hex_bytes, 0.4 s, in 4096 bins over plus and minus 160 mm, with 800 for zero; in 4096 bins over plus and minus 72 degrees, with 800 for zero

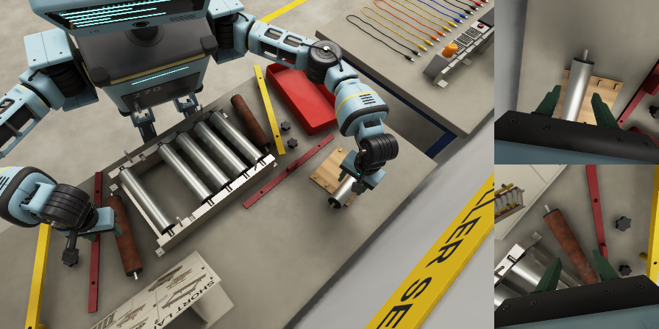R -356 787 220, 0 100 0, -98 -1 -19, 58. L 348 825 394, 1 100 0, -73 1 68, 58. Base. Camera 1716, 3 87 49, 100 -3 0

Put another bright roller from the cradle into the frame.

80080080080080080079962E80385080080080E799800800800
